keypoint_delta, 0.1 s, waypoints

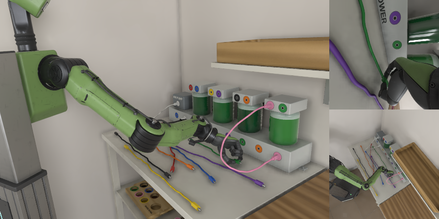R 258 493 870, 37 69 -62, 86 1 52, 2, tips 18 34 106, 20 58 108, 7 46 62, -10 43 55. Base. Camera 508, -2 28 96, 100 6 0

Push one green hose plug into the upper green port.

R493493509507502504499501500t501511495i501489493m500500500r500500499 B500500500
